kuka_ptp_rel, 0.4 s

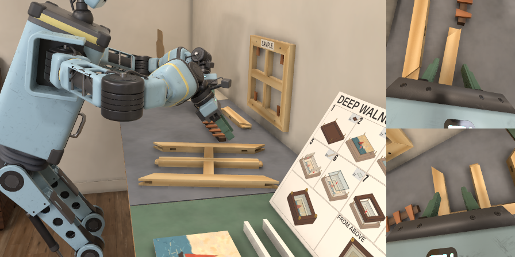R joints 104 67 -83 123 -130 78 74, 533 -338 76, 58 -14 -80, -24 -97 0, 50. L joints 88 34 -55 83 -87 84 -52, 567 133 52, -4 -57 -82, -100 6 0, 54. Torso joints 420. Base. Camera 194 -1456 459, 19 93 -30, 98 -20 1

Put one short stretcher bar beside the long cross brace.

L: PTP_REL {A1 -0.28, A2 -0.59, A3 -0.30, A4 -0.62, A5 -0.44, A6 -0.50, A7 -0.29}
